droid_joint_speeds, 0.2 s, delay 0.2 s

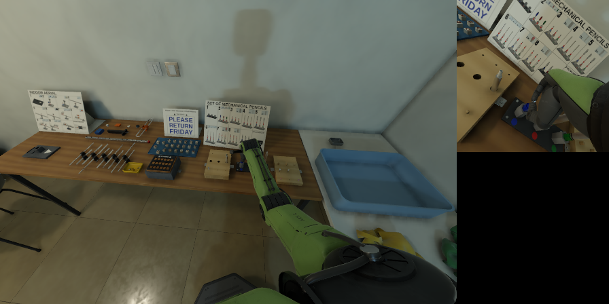R joints 35 10 62 -60 14, 676 -275 79, 1 0 -100, 95 -30 1, 0, tips 18 35 106, 19 54 107, 6 44 68, -10 41 60. Torso joints 760. Base. Head -17 45. Camera 127 -24 737, 67 -20 -71, -29 -96 0

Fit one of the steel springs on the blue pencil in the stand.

[-0.03, 0.00, 0.01, 0.06, 0.01, 1.00, 0.000, 0.000, 0.000, 0.000, 0.000, 0.000, 0.000, 0.000, 0.000, 0.000, 0.000, 0.000, 0.000, 0.000, 0.000, 0.00, 0.00, 0.00]
